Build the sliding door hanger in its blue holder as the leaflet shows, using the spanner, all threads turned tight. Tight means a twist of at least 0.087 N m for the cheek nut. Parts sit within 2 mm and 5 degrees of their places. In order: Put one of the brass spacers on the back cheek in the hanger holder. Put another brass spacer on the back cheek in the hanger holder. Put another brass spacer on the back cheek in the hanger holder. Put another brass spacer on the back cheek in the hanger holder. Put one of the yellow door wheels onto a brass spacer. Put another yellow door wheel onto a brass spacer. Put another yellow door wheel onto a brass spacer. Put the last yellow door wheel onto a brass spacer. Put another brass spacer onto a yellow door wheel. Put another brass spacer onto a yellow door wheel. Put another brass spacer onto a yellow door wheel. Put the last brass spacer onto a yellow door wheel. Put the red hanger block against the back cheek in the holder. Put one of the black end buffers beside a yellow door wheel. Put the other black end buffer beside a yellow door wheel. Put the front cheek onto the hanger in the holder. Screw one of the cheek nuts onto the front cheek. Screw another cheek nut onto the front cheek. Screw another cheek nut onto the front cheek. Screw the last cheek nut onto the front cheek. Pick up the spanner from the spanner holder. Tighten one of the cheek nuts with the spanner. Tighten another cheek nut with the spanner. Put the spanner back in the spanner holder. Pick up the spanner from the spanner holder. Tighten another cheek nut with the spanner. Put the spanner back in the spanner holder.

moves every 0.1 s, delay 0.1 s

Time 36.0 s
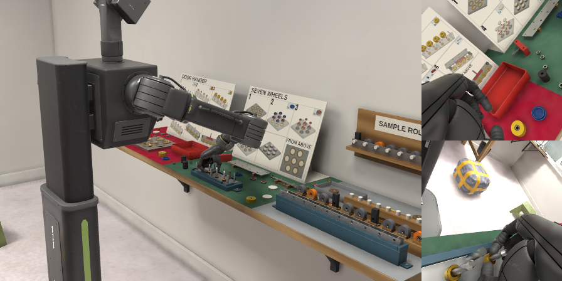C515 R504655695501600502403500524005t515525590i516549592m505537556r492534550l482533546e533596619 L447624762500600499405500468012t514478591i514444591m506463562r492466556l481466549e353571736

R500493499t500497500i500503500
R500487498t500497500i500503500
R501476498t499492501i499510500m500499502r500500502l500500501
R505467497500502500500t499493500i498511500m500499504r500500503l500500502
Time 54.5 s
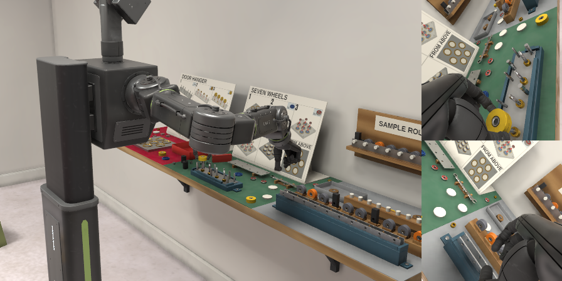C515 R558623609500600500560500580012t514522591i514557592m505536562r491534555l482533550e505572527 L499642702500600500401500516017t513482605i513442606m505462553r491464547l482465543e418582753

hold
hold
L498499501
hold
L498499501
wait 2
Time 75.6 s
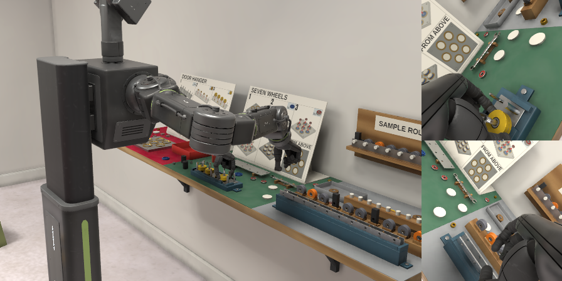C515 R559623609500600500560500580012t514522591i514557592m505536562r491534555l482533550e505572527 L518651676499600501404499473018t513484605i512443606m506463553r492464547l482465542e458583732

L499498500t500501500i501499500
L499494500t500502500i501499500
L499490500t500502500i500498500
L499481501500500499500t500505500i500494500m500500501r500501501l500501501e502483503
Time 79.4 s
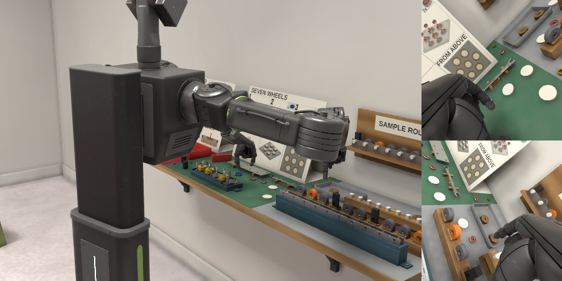C515 R593623609500600500535500594061t512489603i513589604m505536562r491534555l482533550e561572516 L535636662500600500415500447025t513487605i513435605m506464562r492466556l482468550e462567701

B499473521
B500485512
hold
hold
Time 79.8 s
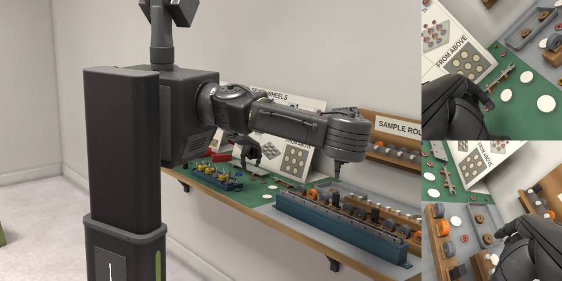C515 R599623610500600500530500596061t512489603i513589604m505536562r491534555l482533550e575572516 L539636660500600500418500442025t513487605i513435605m506464562r492466556l482468550e464567694

hold
hold
hold
hold
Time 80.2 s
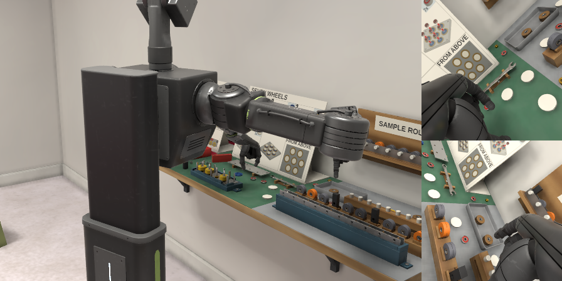C515 R599623610501600500530500595061t512489603i513589604m505536562r491534555l482533550e575572515 L538636660500600500418500442025t513487605i513435605m506464562r492466556l482468550e464567694

hold
hold
R505502501t500505501i500495501 L487498506
R514505502t500510501i500490501 L476496513
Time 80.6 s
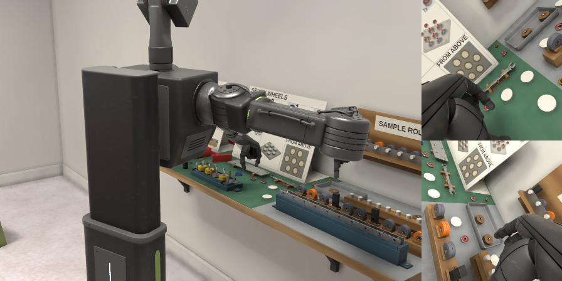C515 R599623610501600500530500595061t512489603i513589604m505536562r491534555l482533550e575572515 L538636660500600500418500442025t513487605i513435605m506464562r492466556l482468550e464567694

R524509504t500512501i500489501 L464495520
R533512505500501500500t500513500i500488500 L455494525500499500500e452491516
R543516507t500505501i500494501m500500499l501500499 L447493529e443488515
R551519508t500502500i500498500m500500501l501500500 L440492533e431488513
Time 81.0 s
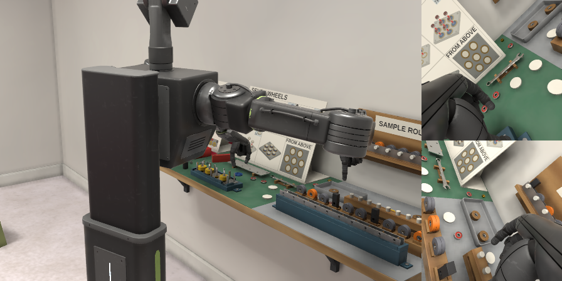C515 R606626611500600500530500595039t513504604i513574605m505536562r491534555l482533550e578571518 L528634666501600500418500442025t513487605i513435605m506464562r492466556l482468550e455566698

R558522509500502499500t500502500i500498500m500500501 L436492535e423487509
R561523510t500508500i500493500m500500499r500500499l500500499 L433492536500499501500e418488503
R563524510500502499500t500500499i500499500m500500499r500500501l500501500 L433491537
R563525510t500500499i500499500l500501500 L432491537500498501500
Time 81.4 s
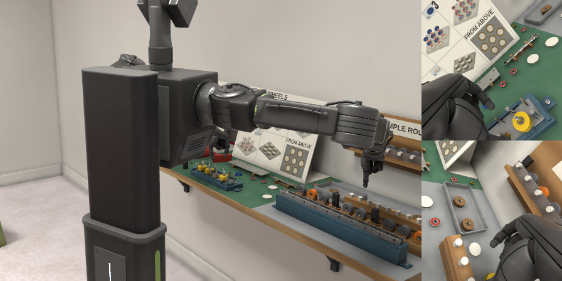C515 R624633614499600500531501595032t513508605i513570606m505536562r491534555l482533550e584569527 L510632677501600500419501442025t513487605i513435605m506464562r492466556l482468550e433562702

R557531509t500498500i500502500m500500501r500500501l500500501 L432492537
R547536508 L432492537
R531540505 L432492537500498500500
R518540503500502498500 L432491537
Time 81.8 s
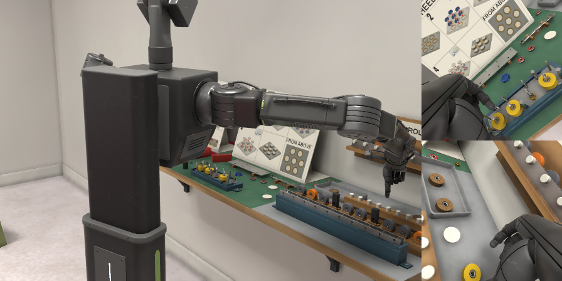C515 R641642616499600500531501595035t513506605i513571606m505536562r491534556l482533550e590568541 L490629689500600500420500440025t513487605i513435605m506464562r492466556l482468550e405561698

R507534500 L432491537
R502526499 L432492536
R500516499 L433492537500499501500
L434492537
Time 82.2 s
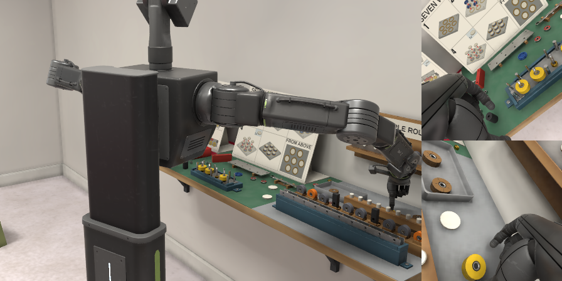C515 R644653617500600499533501594035t513506605i513571606m505536563r491534556l482533550e592572549 L470627701501600500420501439025t513487605i513435605m506464562r492466556l482468550e380565683

L439492534500499500500
L444493531500499500500
L450493527
L457494523
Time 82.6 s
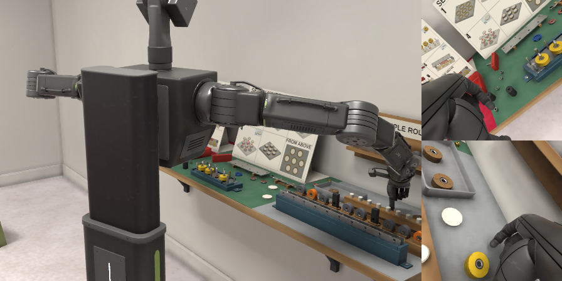C515 R644654617500600499533500594035t513506605i513571606m505536563r491534556l482533550e592573550 L452625712501600500421500439025t513487605i513435605m506464562r492466556l482468550e366570668

L470496516
hold
hold
L497499500
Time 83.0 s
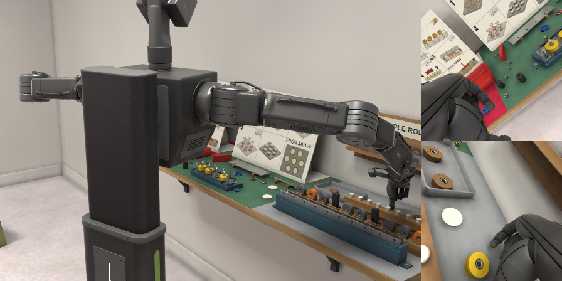C515 R644654617500600499533500594035t513506605i513571606m505536563r491534556l482533550e592573550 L443624717501600500421500438025t513487605i513435605m506464562r492466556l482468550e363572662

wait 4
R499499500
L500500499
hold
R499499500
hold
hold
R498505500501499500500t500505500i500496500
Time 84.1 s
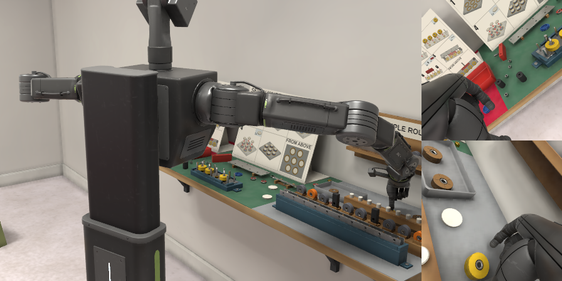C515 R644654617500600499533500594035t513506605i513571606m505536563r491534556l482533550e592573550 L443624717500600500421500438025t513487605i513435605m506464562r492466556l482468550e363572661

R496510500
R496512499i500496500
R498510499t500504500i500495500
R499506499t500504500i500495500
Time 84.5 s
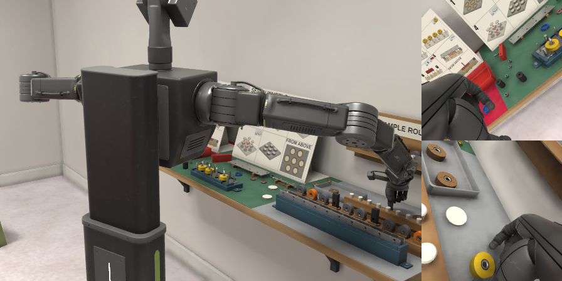C515 R643657617500600500532500595028t513511605i513567606m505536563r491534556l482533550e592574550 L443624717500600500421500438025t513487605i513435605m506464562r492466556l482468550e363572661

Rt500504500i500495500
Rt500504500i500494500
Rt500504500i500494500
Rt500504500i500494500
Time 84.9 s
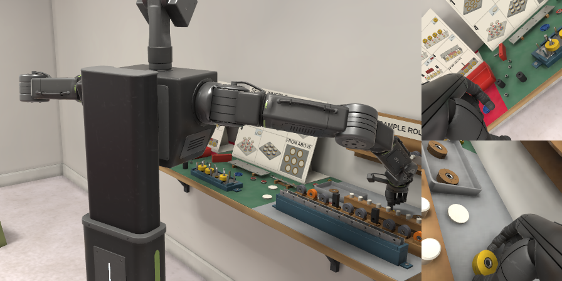C515 R643658617500600500532500595020t513516605i513560606m505536563r491534556l482533550e592575551 L443624717500600500421500438025t513487605i513435605m506464562r492466556l482468550e363572661

Rt500502500i500498500
Rt500505499i500495499m500500499r500500499l500500499
Rt500509498i501490497m500500497r500500497l500500498
Rt500509498l501500498
Rt500511498i501489497m500500497l501501498
R499498499t501511498i501490498m500500497r500500498l501501498
R499495499r500500498
